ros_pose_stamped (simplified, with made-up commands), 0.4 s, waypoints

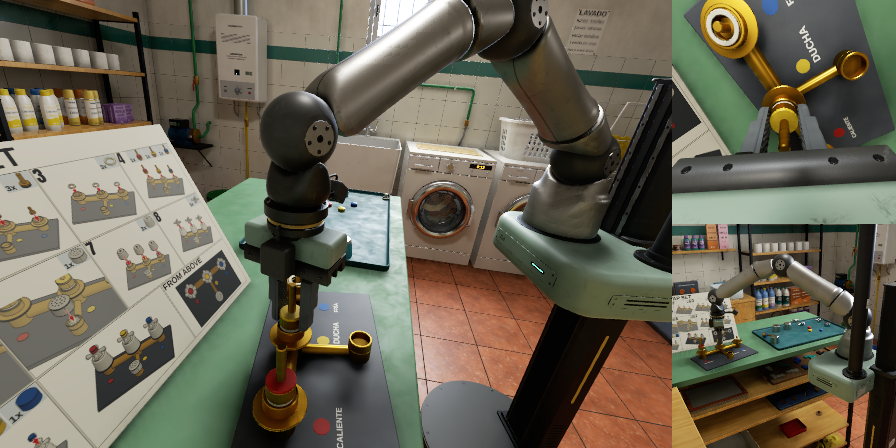R 605 328 944, 0 0 -100, -90 44 0, 29. Base. Camera 578 654 1210, -5 -92 -39, -100 2 8
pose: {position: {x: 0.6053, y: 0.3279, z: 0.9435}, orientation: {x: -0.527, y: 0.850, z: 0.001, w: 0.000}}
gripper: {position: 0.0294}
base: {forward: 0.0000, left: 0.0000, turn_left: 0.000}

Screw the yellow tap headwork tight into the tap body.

pose: {position: {x: 0.6068, y: 0.3290, z: 0.9424}, orientation: {x: -0.112, y: 0.994, z: -0.002, w: 0.000}}
gripper: {position: 0.0002}
base: {forward: -0.0001, left: 0.0000, turn_left: 0.000}
